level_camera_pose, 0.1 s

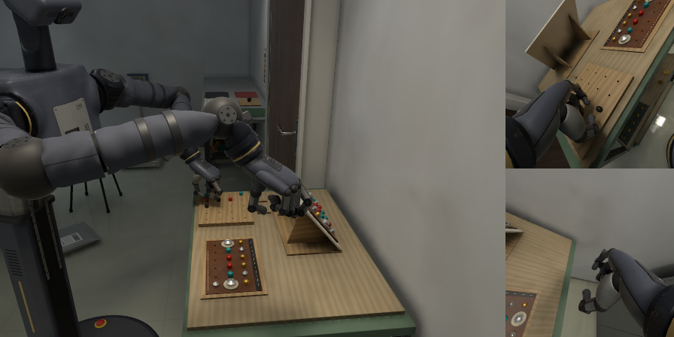R 52 371 640, 0 100 0, 98 0 -20, 28, tips 16 17 107, 16 77 108, 6 43 74, -10 40 66, -21 39 59. L -144 578 1114, 0 100 0, -93 0 37, 10, tips 18 -29 106, 18 -65 108, 6 -43 74, -10 -40 66, -21 -39 60. Base. Camera 625, 0 39 92, 100 -1 0
R513593410500600500598500480028t500500500i500500500m500500500r500500500l500500500 L464645528500600500407500537010t500500500i500500500m500500500r500500500l500500500 B500500500

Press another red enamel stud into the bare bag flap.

Rt500500499l500500499 L463645534500600500407500536010i500501500l500500499
